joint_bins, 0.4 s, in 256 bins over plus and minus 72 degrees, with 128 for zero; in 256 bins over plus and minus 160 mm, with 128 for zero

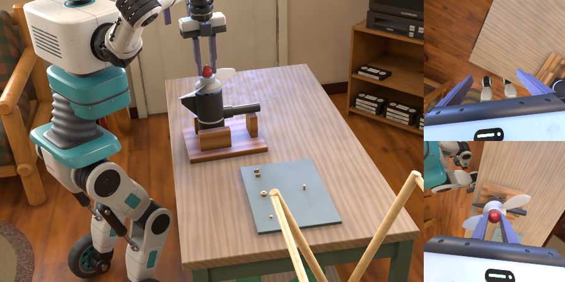R joints 28 131 -12 132 131 -81 141, 253 -368 266, 0 0 -100, 89 -45 0, 33. L joints 114 9 -91 80 113 -96 73, 441 -11 280, 0 0 -100, 0 -100 0, 128. Torso joints 328. Base. Camera -701 -1515 924, 54 66 -52, 74 -67 -8

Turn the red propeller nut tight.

127 129 128 128 129 129 136 95 128 128 128 128 128 128 128 255 128 128 128 128
